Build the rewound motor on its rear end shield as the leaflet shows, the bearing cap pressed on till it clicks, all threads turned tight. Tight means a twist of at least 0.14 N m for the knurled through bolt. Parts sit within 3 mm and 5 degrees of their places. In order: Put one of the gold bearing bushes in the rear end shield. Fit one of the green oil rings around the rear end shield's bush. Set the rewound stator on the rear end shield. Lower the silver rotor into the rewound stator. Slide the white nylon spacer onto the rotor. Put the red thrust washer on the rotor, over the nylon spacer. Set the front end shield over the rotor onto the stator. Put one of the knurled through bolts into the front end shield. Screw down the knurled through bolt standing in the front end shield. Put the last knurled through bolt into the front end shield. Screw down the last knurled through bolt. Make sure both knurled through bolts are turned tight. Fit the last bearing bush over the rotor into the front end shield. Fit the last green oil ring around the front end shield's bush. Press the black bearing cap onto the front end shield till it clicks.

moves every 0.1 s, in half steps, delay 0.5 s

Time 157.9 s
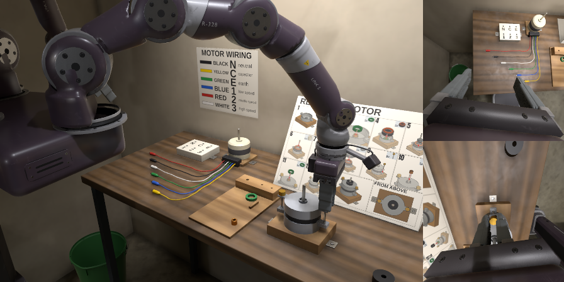C522 R570619431500600500442500419017e522512419 L411574537538587533565500424094e381461491

R499498502500612500500
R499498502498612499500
R499498502498612499500
R499498502501612498500
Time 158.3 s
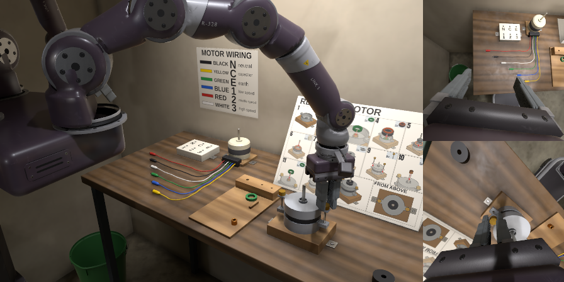C522 R569619430500600500401500489017e522512419 L411574537538587533565500424094e381461492

R500498500501614498500
R500498500500612500500
R500498500498612499500
R500498500498612499500
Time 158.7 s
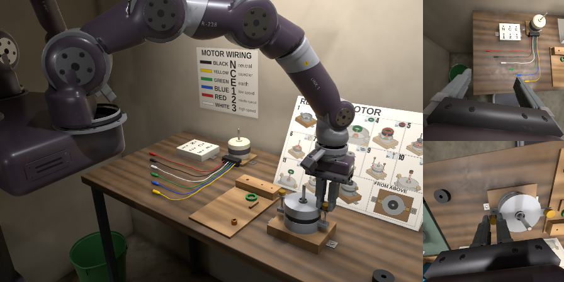C522 R569619431500600499432501573017e522512420 L411574537538587533565500424094e382461492

R500498500500612497500
R500498500500612497500
R500498500500612500500
R500498500500612500500
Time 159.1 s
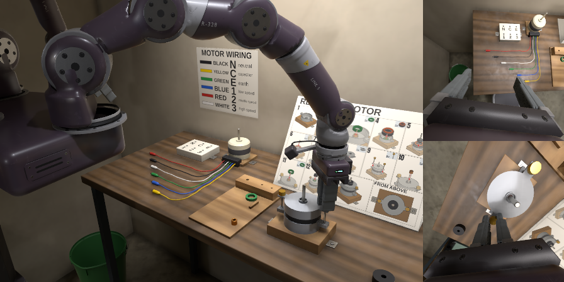C522 R569619431500600500509500600017e522512420 L411574538538587533565500424094e381461492

R500498500498612499500
R498498499498612499500
R498498499498612499500
R498498499498612499500
